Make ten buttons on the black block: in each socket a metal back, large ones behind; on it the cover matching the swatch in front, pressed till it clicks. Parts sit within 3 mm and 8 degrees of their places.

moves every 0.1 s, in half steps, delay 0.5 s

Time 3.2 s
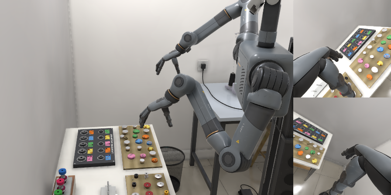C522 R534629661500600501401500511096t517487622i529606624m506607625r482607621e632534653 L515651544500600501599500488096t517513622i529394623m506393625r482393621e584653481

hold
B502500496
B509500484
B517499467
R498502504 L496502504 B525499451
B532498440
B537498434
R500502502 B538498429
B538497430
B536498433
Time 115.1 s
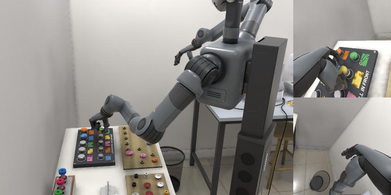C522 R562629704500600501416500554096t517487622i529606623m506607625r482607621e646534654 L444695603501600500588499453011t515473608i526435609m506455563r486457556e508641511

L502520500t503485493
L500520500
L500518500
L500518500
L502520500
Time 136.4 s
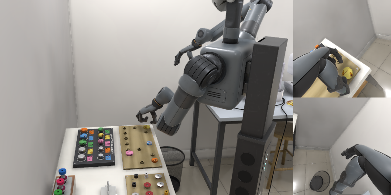C522 R562629704500600501416500554096t517487622i529606623m506607625r482607621e646534654 L505700638500600500598500483026t517483607i527425609m506456575r487460567e528650542

Lm500500501r500500501
hold
Lt500498500i500503500
Lt500495500i499505500
hold
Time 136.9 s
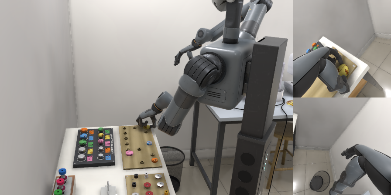C522 R562629704500600501416500554096t517487622i529606623m506607625r482607621e646534654 L505706638500600501598500483022t517481607i526427609m506456575r487460567e529650543

Lt500498500
Lt501494498i499508496m500500498r500500498
Lt502486495i499515492m500501497r500500497
L500498500t503481493i499518490m500500497r500500497
L500488500t503480493i499518491m500500497r500500497
L498474498t503478492i498520490m500500497r500500497
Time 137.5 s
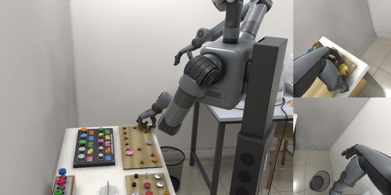C522 R562629704500600501416500554096t517487622i529606623m506607625r482607621e646534654 L505706638500600501598500483019t517478608i526430609m506456576r487460567e529650543

L492454492t503477491i498521490m500500497r500500497
L483440483m500500497r500500497e479498483
L459444463
L436460442t505476490i498522488m500500497r500499497
L422480429
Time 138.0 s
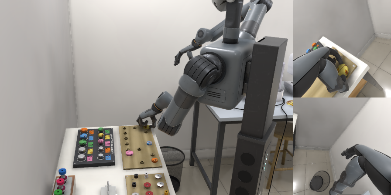C522 R562629704500600501416500554096t517487622i529606623m506607625r482607621e646534654 L505705638500600501598500483018t516478608i526431608m506456572r487460564e529650543

L419492425m500500497r500499498e468494431
L419498425
L417500425m500499498r500499499
L419502425
L419500425
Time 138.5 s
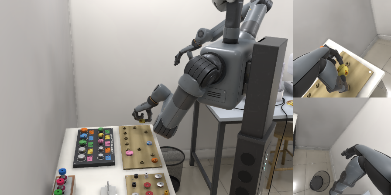C522 R562630704500600501416500554096t517487622i529606623m506607625r482607621e646534654 L497692631500600501598500483017t515478608i526431609m506456568r487460559e524650535

L419500425e478480441
L419498427e476476443
L417500425
L419500425
L419498425
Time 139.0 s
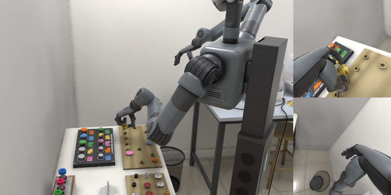C522 R562629704500600501416500553096t517487622i529606623m506607625r482607621e646534654 L472691609501600501598500483018t515478608i526431609m506455564r487458557e516647513

L419500425
L421500427e483472465
L424502431e481470469
L434506442
L450510454
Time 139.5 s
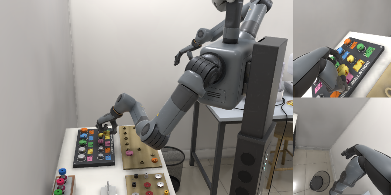C522 R562629704500600501416500554096t517487622i529606623m506607625r482607621e646534654 L450691589501600501598500483018t515478608i526431609m506455564r487458557e512641500

L469514471
L485514483
L494510494
hold
hold
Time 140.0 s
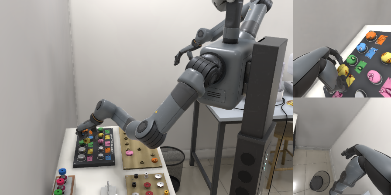C522 R562629704500600501416500554096t517487622i529606623m506607625r482607621e646534654 L431692572501600501598500483018t515478608i526431609m506455564r487458557e508636493

hold
L502508502t507470485i498526484m500500499r500499499
L502518504t507469484i498528483
L500520502t507468483i498529482
L500518500
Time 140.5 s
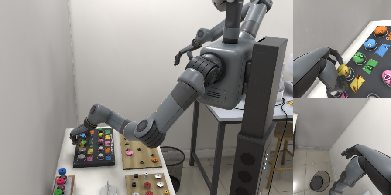C522 R562629704500600501416500554096t517487622i529606623m506607625r482607621e646534654 L427695568500600501599500483018t515478608i526431609m506455564r487458557e508635493

L500518500
L500518500
L500522500
L500528500
L500536500
L500542500t506469484i498530480
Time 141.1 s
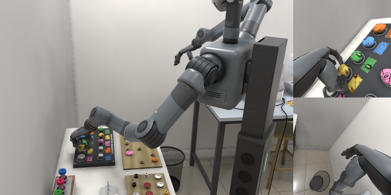C522 R562629704500600501416500554096t517487622i529606623m506607625r482607621e646534654 L427699568500600501598500483017t516477609i526431610m506455563r486457556e508636494

L500542500
hold
L498542498
hold
L498538500t504476491i498524488
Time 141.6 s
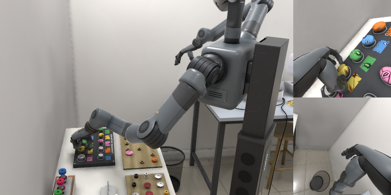C522 R563629704500600501415499553096t517487622i529606623m506607625r482607621e646534654 L427700568499600502598501483017t516477608i526430610m506455563r486457556e509637495

L498520500t501491498i499509497
L498504500t500501500i500500501
L498502500i500498500
Lt500502499i500497500
L500500498t501503500i501497500
